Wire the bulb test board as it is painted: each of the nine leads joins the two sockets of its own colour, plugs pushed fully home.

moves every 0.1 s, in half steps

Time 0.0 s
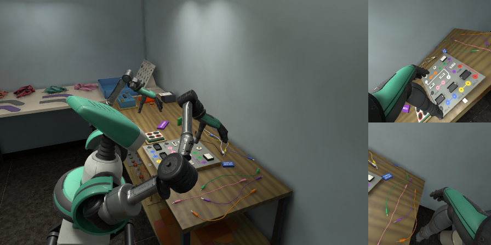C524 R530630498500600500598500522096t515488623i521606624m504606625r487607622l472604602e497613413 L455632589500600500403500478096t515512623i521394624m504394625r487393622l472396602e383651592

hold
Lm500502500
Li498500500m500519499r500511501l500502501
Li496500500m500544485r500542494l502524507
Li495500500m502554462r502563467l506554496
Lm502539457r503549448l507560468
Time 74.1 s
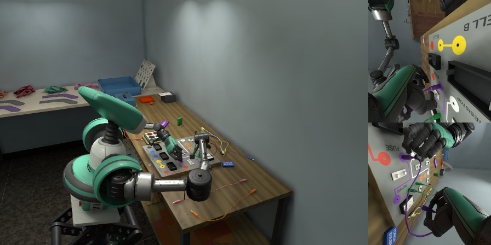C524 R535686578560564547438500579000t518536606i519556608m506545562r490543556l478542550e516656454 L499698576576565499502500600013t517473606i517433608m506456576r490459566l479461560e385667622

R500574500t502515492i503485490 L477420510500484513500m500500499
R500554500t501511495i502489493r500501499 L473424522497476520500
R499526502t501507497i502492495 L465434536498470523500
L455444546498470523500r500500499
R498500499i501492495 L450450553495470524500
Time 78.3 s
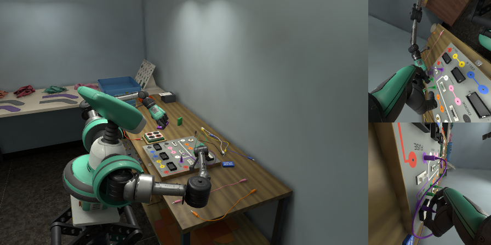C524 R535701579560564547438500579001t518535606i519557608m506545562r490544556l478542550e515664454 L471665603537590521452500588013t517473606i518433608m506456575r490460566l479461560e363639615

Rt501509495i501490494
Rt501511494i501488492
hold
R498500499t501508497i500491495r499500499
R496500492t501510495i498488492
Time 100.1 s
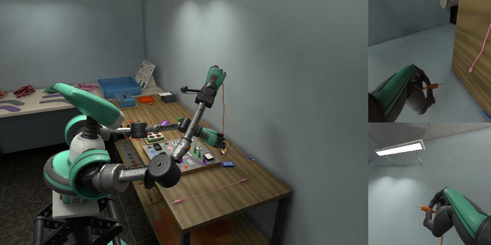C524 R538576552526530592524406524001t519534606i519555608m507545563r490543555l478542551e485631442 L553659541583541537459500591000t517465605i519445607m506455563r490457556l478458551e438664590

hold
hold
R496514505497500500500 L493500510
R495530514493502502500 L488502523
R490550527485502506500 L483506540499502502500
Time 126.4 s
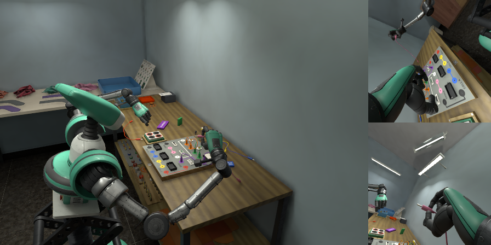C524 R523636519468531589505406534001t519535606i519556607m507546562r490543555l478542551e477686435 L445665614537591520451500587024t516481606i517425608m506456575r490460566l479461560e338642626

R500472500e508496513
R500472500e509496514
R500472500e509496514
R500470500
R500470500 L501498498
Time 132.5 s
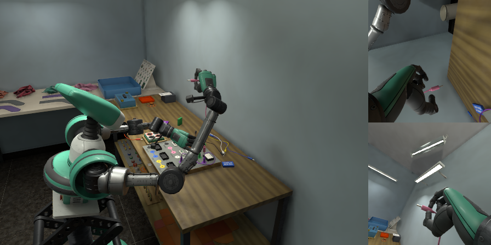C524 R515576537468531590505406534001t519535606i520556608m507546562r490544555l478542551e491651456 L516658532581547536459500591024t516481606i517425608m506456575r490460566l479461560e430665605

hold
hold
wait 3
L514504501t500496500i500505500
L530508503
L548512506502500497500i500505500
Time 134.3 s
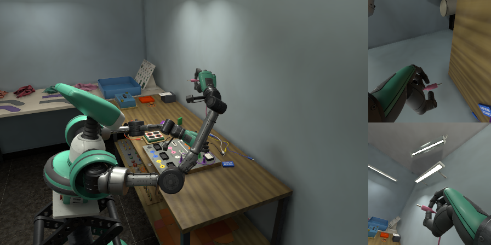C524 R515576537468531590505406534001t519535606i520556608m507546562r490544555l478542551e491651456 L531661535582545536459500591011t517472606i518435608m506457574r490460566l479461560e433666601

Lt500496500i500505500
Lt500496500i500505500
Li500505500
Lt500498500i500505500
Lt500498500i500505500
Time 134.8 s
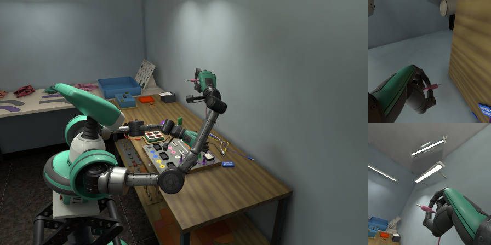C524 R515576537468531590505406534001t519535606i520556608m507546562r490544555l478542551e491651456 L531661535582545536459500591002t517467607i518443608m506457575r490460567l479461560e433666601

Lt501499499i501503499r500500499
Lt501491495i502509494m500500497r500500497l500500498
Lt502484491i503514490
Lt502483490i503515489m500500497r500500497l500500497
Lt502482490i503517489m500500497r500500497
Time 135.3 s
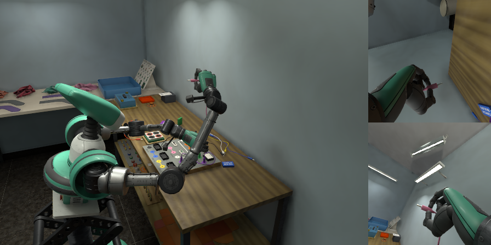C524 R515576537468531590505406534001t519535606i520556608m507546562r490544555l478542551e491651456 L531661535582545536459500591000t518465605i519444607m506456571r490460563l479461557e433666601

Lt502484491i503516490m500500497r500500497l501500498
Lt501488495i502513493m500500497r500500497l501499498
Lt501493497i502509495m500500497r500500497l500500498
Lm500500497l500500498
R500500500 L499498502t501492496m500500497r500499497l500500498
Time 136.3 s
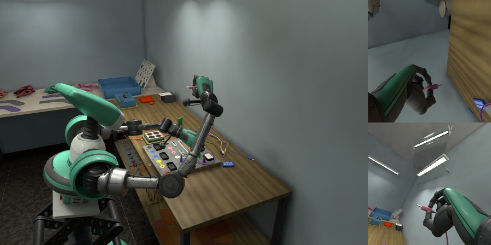C524 R513587542472541587504410544001t519535606i520556608m507546562r490544555l478542551e490654454 L527662542582546535460500592000t517466606i522445608m506456563r490459557l478459552e428667606

R476574555469510484500 L462510567499510504500t502490495i499509494m500499499r500499499
R473572560467508480500t502508496i501491494m500499501 L460512573498512506500r500498499e435498563
R473568560467508480500t502510495i501490493 L458514576497514508500t502488494i499511493
R474562558470506477500t502512494i502488492 L458512576497514508500t503486493i500513492
R475558556472506474500t502514493i503487491 L458514576498512506500t503485491i500514490
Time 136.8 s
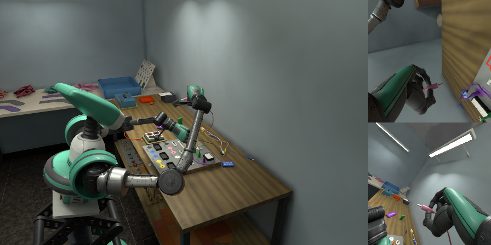C524 R507606557487567573493426567000t520535606i519555607m507545563r490544555l478542551e490652453 L516665560583550525471500596000t518465606i520445608m506455563r490457556l478458551e412668621

R476554555473504472500t502516492i503485490 L459514574498512506500t504483490i502516489
R476552555474502471500t502514493i503487491 L458514576500512507500t503482489i504517488
R478552553476500469500t502513493 L458512576498512509500
R476548552478500469500t502508496i502491494m500501499e499476524 L461512576498514509500
R477548550480500467500t501507497i502493495 L461514576498514506500
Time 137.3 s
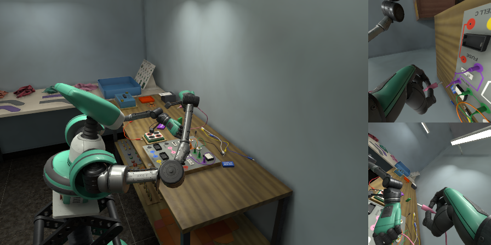C524 R502620570508582557476446581001t520535606i519556608m507545562r490544555l478542551e491647460 L506669580582555515482500598000t519465606i519445608m506455563r490457556l478458551e394667630

R477548550481498466500t501508497i502492495 L459514574498512506500
R477554548484496465500t501507497i501492495 L459518574500512507500
R479558544485494466500 L460522573500514507500
R483564540486494465500 L461530571500514507500
R484566538488492463500m500499501 L462536567500512507500
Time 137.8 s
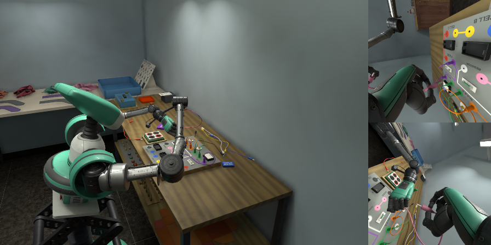C524 R498636581532583546459468586001t520535606i520556608m507546562r490544555l478542551e490645467 L496676598580559505493500600000t519465606i519445608m506455563r490457556l478458551e379667633

R485568536489490464500 L465542564501512508500
R486570535492490464500e500508513 L466546562501512508500t501486492i503515490l500500499e473498502
R488574529492490464500 L468550559500512507500t500490495i502511493m500499499l500499499e476498502
R492574521494488465500 L470554553499510504500t500493497i502509495
R496572512497488468500 L478552539500506503500i499509494
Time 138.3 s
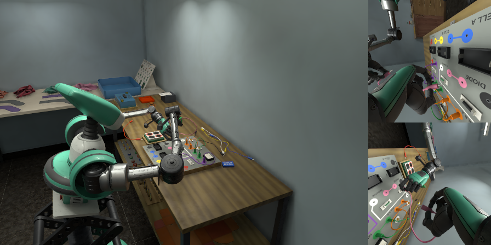C524 R496654589553572545444490582001t520534606i520556608m507545563r490544555l478542551e490648470 L488689613577563498503500600001t518465607i521445608m506454562r490457555l478457550e372668634

R500568503497488470500 L488552523t502492496m500501501
R504556495497490478500 L494542511
R505540494499494484500 L496532505
R504522495499496492500 L499516502
hold
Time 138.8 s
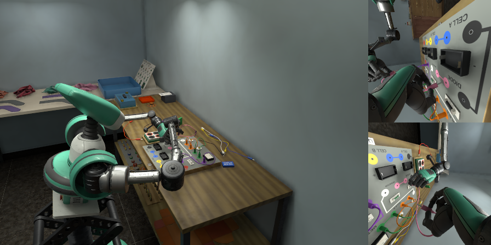C524 R497665588560564548438500579001t520534606i520556608m507545563r490544555l478542551e491654467 L486697616577564498503500600000t519465606i519445608m506455563r490457555l478457550e370670633

hold
hold
hold
hold
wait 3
L499504504
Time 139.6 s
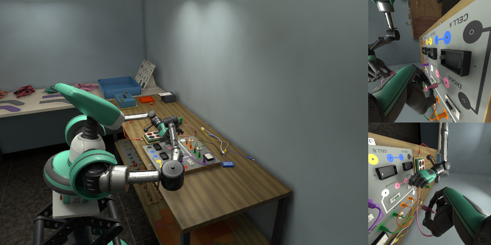C524 R497665588560564548438500578001t520534606i520556608m507545563r490544555l478542551e491654467 L486697616577564498503500600000t519465606i519445608m506455563r490457555l478457550e370670633

L500510507
L499512504
L499508502
R500500500 L500508500
L497508500
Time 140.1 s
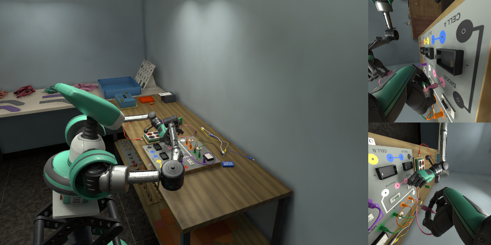C524 R497665588560564548438500578001t520534606i520556608m507545563r490544555l478542551e491654467 L486700617577564498503500600000t519465606i519445608m506455563r490457555l478457550e370670633

L498506499
hold
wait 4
Lt500492496l500501501
hold
hold
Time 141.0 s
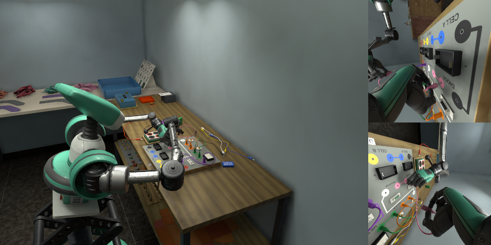C524 R497665588560564548438500578001t520534606i520556608m507545563r490544555l478542551e491654467 L486701616577564498503500600000t518465606i519445608m506455563r490456556l478458551e370671633

L494500501
L490498500
L488498499
L488500499t500490495i502511493l501500500
L489502502t501489494i503512492
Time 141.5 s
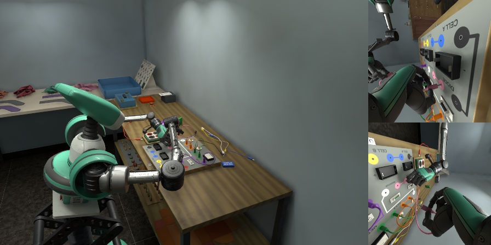C524 R497665588560564548438500578001t520534606i520556608m507545563r490544555l478542551e491654467 L485700616577564498503500600001t518466607i520444609m506455563r490456556l478458551e368670633

L489502502t501487493i501514490
L492506504t502485491i500516488
L497510500t503484491
L499516502t503483490i503517487
L499518504t504482489i504518486
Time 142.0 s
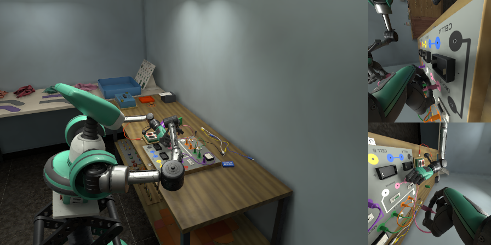C524 R497665588560564548438500578001t520534606i520556608m507545563r490544555l478542551e491654467 L483703616577564498503500600001t516465606i519444608m506455563r490456556l478458551e367670633

L498518506
L499520504i504518487
L501520506
Rt500507496 L500522507
R500502503
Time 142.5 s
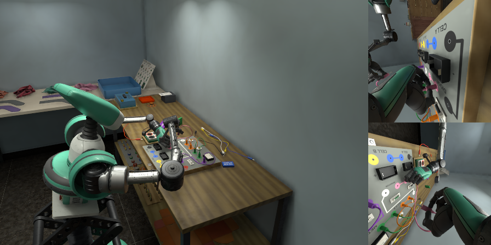C524 R497665588560564548438500578001t520534606i520556608m507545563r490544555l478542551e491654467 L483704617578563498503500600001t516465606i519444608m506455563r490456556l478458551e367671633

hold
hold
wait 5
L501514506t502490495i502510494
L500508503t500501500i500501500
L500504503i500499500
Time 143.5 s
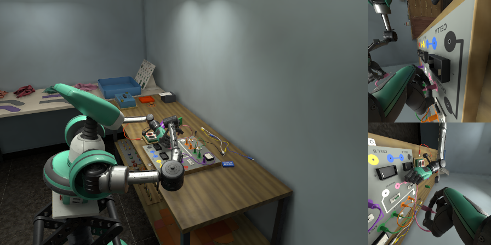C524 R497665588560564548438500578001t520534606i520556607m507545563r490544555l478542551e491654467 L483704617577564498503500600001t515465606i518443608m506455563r490456556l478458551e366671633

L500500500t501502500i500499500
L500496500t501503501i500498500
L498492499t500503500i500498500
L490484500t500507501i499491499m500501504r500502504l500501503
R499500502 L480470500t501504500m500501506r500501503
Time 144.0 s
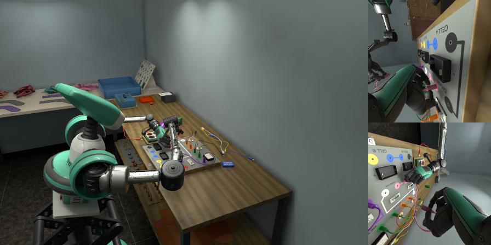C524 R497665588560564548438500578001t520534606i520556607m507545563r490544555l478542551e491654467 L482703617577564498503500600008t516470606i518438608m506456564r490457557l478459552e366670633

R496508509 L476448499499496504500i499495500m500500506r500502506l501502506
R492516521 L476430499500492507500t501500500m500500506r500501504l500501503
R485530536 L477422498499482514500m500500505r500500504l500500503
R481540548 L472426497500476520500m500500504r500500502l500500502
R475550559e490514550 L459436494498472523500r500500502
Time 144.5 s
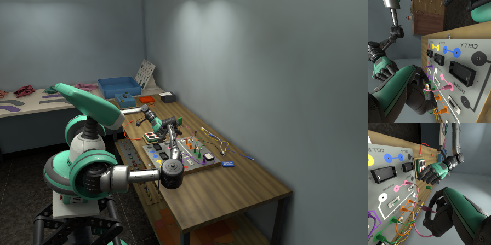C524 R494670595560565547438500578001t520534606i520556607m507545563r490544555l478542551e490656474 L475687617570571506492500600013t517473606i517433608m506456573r490459563l478460558e360661634

R475558564t501509496i501491494 L446444492496472522500r500500502l501500501
R475570556t501511495i501490493 L437450490495470524500r500500502l501500501
R482582541t501513494i502488492 L436452489495470524500r500501501
R492582521t501514493i503487491 L437452490493472522500r500501501
R497574508t501513493 L437452490492472521500
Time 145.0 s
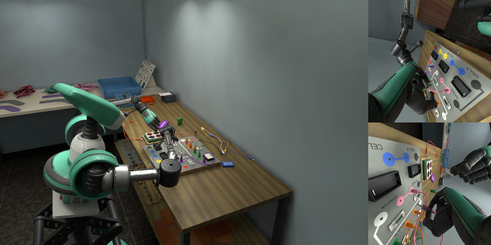C524 R489689608560564547438500578000t520535606i519556607m507545563r490544555l478542551e486664484 L459674615551584519466500594013t517473606i517433608m506456574r490460566l479461559e348650631

R500558500t501511495i503489493m500500499 L442456491490474520500
R498540499t500507497i501492495 L446462492491478518500e468482486
R498520499i502492495 L456468495493486512500e475484486
L468476496495492506500e477488488
L482488497
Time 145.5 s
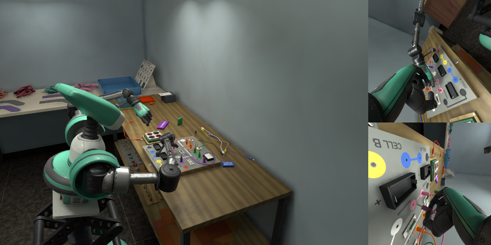C524 R489698608560564548438500578001t520535606i519556608m507545562r490544555l478542551e485669483 L447665614537590521452500588013t517473606i517433608m506456574r490460566l479461559e339643627

R501498498500502500500
hold
R500500500
hold
hold
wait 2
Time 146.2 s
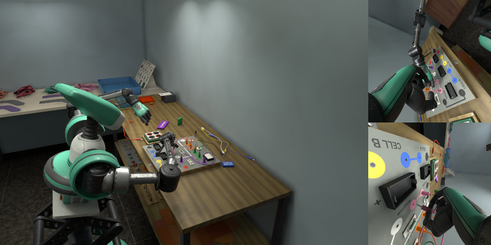C524 R489698608560564547439500579001t519535606i519556608m507545562r490544555l478542551e485669484 L446665614537591520451500587013t517473606i517433608m506456574r490460566l479461559e339643627

hold
R502504501
R505508504
R505510504
R503508502
R502508501
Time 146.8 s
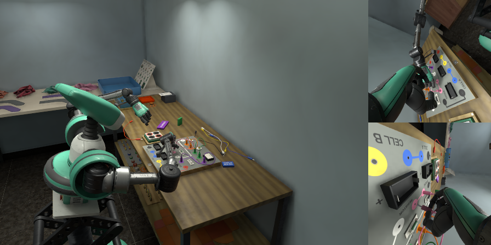C524 R490700608560564547439500579001t519535606i519556608m507545562r490544555l478542551e485669484 L446665614537591520451500587013t517473606i517433608m506456574r490460566l479461559e339643627

R500508500e500496500
R498508499
R498508499
hold
hold
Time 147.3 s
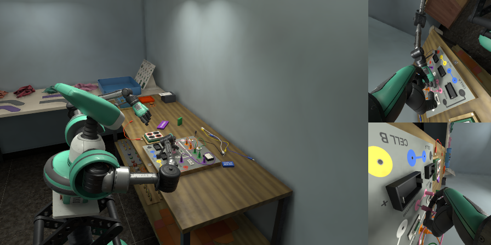C524 R490701608560564547438500579001t519535606i519556608m507545562r490544555l478542551e485669484 L446665614537591520451500587013t517473606i517433608m506456574r490460566l479461559e339643627

hold
Rt501508496i501491494m500500501
Rt502511495i502488492
Rt501511495i502489493
Rt501508496i502491494
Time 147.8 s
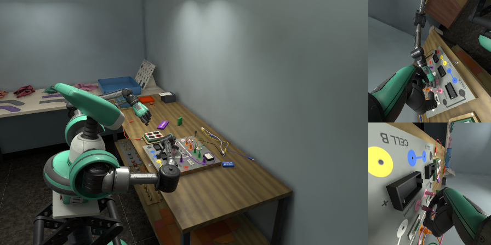C524 R490702608560564547438500579001t519535606i519556608m507545563r490544555l478542551e485669484 L446665614537591520451500587013t517473606i517433608m506456574r490460566l479461559e339643627

Rt501510495i502489493
Rt501507497i502492495m500500499
Rt501509497i500490493
R501502498t501511495i499487490
Rt502510496i502489493
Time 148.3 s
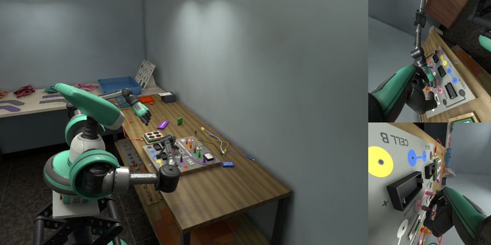C524 R490702608560564547439500579001t519535606i519556607m507545562r490544555l478542551e485669484 L446665614537591520451500587013t517473606i517433608m506456574r490460566l479461559e339643627

Rt502509496i502491494
Rt502507497i502492495
hold
R495498496
R492498494m500500501
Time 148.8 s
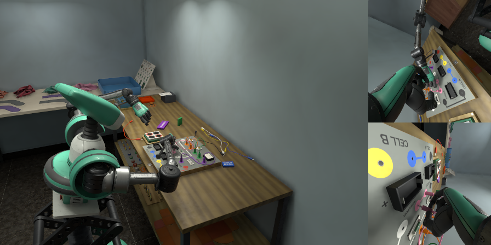C524 R490701608560564547438500579001t519534606i520556608m507545562r490544555l478542551e485669484 L446665614537591520451500587013t517473606i517433608m506456574r490460566l479461559e339643627

R492498491
R490498490t501508497i501491494
R488500489t501510496i501489493
R490502490t502512494i502488491
R495506494t502515492i501485489
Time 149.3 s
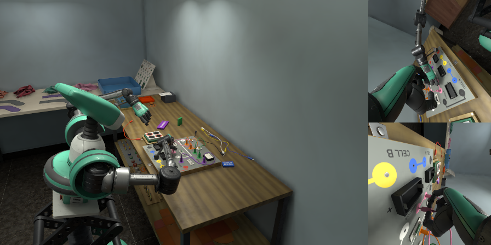C524 R487701606560564547438500579001t519534607i523556608m507545563r490544555l478542551e485670482 L446665614537591520451500587013t517473606i517433608m506456574r490460566l479461559e339643627

R501512496t502517490i500484487
R501516496t503516491i502485489
R504520495
R504522495t504518490i504484489
R503526492
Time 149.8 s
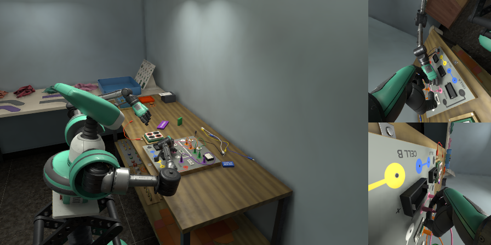C524 R487704605560564548438499579001t518535606i519556607m507545563r490544555l478542551e485672481 L445664614537591520451500587013t517473606i517433608m506456574r490460566l479461559e339643627

R504528491
R504528491i504483488
Rt503517489
R505522494
hold
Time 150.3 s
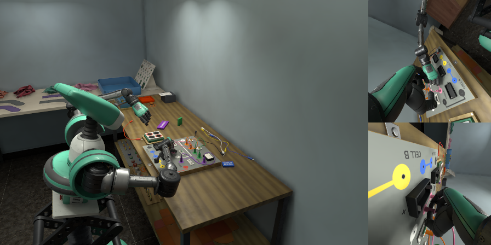C524 R487706605560564548438499579000t516536606i518558608m507545563r490544555l478542551e485673481 L445665614537591520451500587013t517473606i517433608m506456574r490460566l479461559e339643627

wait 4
R504512495t502509496i502490495
R502508497t500499500i500499500
R501506498i500501500
R503500500t501498500i500501500
R502494501t500497501i500502500
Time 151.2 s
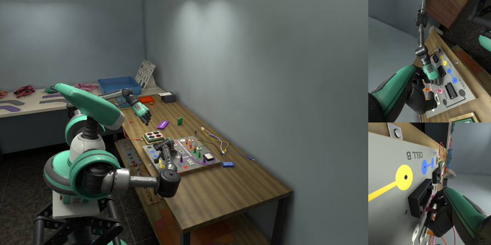C524 R487707605560565547439500579003t516534605i518559608m507545563r490544555l478542551e485673481 L446665614537591520451500587013t517473606i517433608m506456574r490460566l479461559e339643627

R498492499t500497500i500503500
R489482492t500493500i499508499m500499504r500498504l500499503
R481466486t501495500m500498507r500499504
R478440483494500508500i499504500m500498507r500498506l501498506
R478418486488500516500t501499501m500500506r500499504l501499503
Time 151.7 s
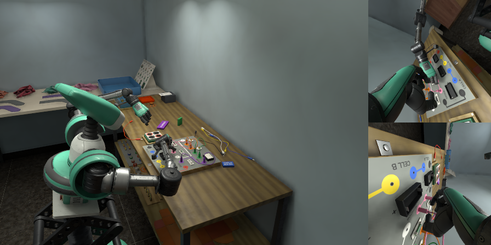C524 R484698602558567545439500579012t516528606i517567607m507542570r490541561l478540555e486670479 L446664614537591520451500587013t517473606i517433608m506456574r490460566l479461559e339643627

R483402490482500524500m500501504r500500503
R486400492477498530500i500499500m500501503r500500502l500500502
R490402493477498530500r500500502
R492412494480500527500
R492430494486500519500r500500502l500500502e492454527
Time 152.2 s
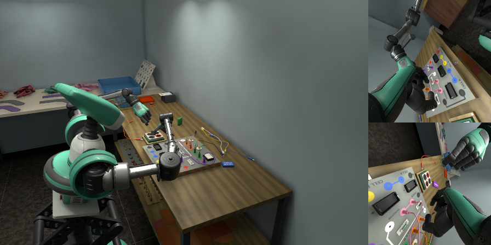C524 R480674599540586532438499579013t517527607i517566608m507544574r490541564l478539558e486655486 L446665614537591520451500587013t517473606i517433608m506456574r490460566l479461559e339643627

R494448495490500513500r500499501
R497472498r500499501
Rr500499501
hold
hold
hold
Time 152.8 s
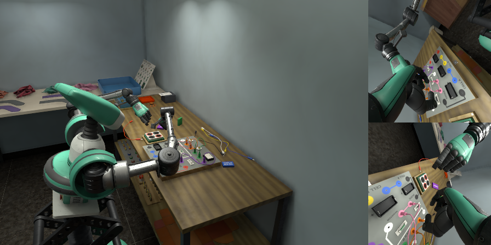C524 R479670599537588529438500579012t517527607i517566608m507544574r490540566l478539559e486651488 L446665614537591520451500587013t517473606i517433608m506456574r490460566l479461559e339643627

hold
B500502500
B501506500
B502513500
B503521500
L499502504500500500500 B504529500
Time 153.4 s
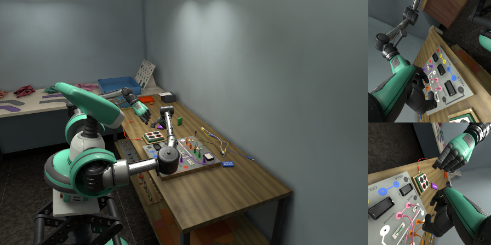C524 R479670602537588530438499579012t517527607i517566608m507544574r490540566l478539559e484651493 L445664616537591521451500587013t517473606i517433608m506456574r490460566l479461559e337643631

B505536501
L498500503 B506542501
B507548501
B507553500
B508558500
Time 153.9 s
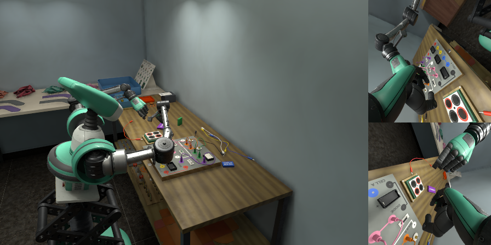C524 R472670625537588530438499579012t517527607i517566608m507544574r490540566l478539559e478651515 L438664640537591521451500587013t517473606i517433608m506456574r490460566l479461559e331643653

B508562501
B509566501
B509568501
B510570501
B510570501
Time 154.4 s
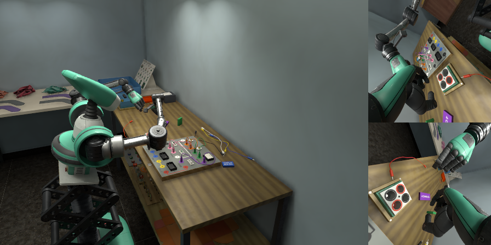C524 R461670659537588529438500578012t517527607i517566608m507544574r490540566l478539559e468651548 L427664673537591521451500587013t517473606i517433608m506456574r490460566l479461559e320643685

B510571501
B510570501
B510569501
B509567500
B509564500
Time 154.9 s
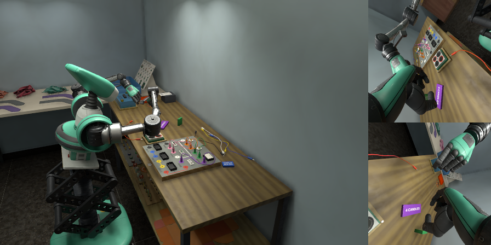C524 R451670694537588529438500578012t517527607i517566608m507544574r490540566l478539559e458651583 L417665708537591521451500587013t517473606i517433608m506456574r490460566l479461559e310643720

B508560501
B508555501
B507550501
B506544500
B505538501
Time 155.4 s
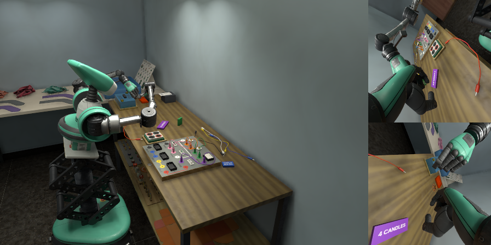C524 R442670721537588529438500578012t517527607i517566608m507544574r490540566l478539559e450651610 L408665735537591521450500587013t517473606i517433608m506456574r490460566l479461559e301643747

B504531500
B504525500
B503517500
B502510501
hold
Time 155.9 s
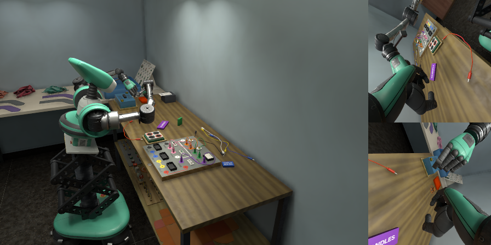C524 R439670732537588529438500578012t517527607i517566608m507544574r490540566l478539559e446651621 L405665747537591521450500587013t517473606i517433608m506456574r490460566l479461559e298643758

hold
hold
hold
hold
R515506494500502500500
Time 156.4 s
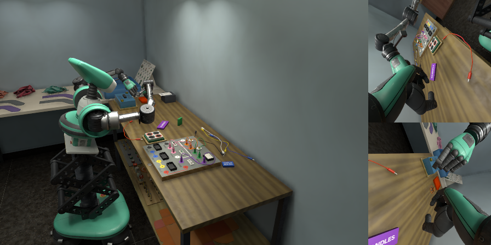C524 R439670732536588530437500578012t517527607i517566608m507544574r490540566l478539559e446651621 L405665746536591521450500587013t517473606i517433608m506456574r490460566l479461559e298643758

R530510483499506502500
R544516475496516505500
R550518473493526510500
R551520476493532512500
R545518476493536512500
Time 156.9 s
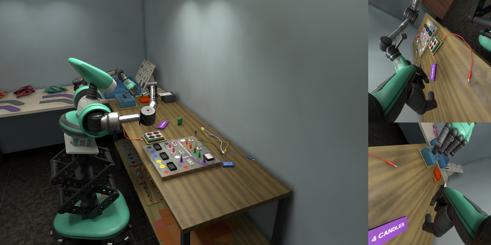C524 R450674726535591521451499587012t517527607i517566608m507544574r490540566l478539559e448652616 L405664746536591521450500587013t517473606i517433608m506456574r490460566l479461559e298643758

R542516477493538512500
R542514477494538515500
R544514478495538516500
R542516477496536515500e504496485
R542516477498536513500
